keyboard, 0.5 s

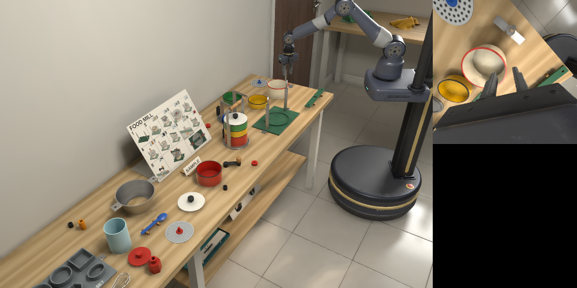R 380 1046 2164, 0 100 0, 93 0 38, 35. Base. Camera 1182, -3 59 81, 100 5 0

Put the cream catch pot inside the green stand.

> f12 w1
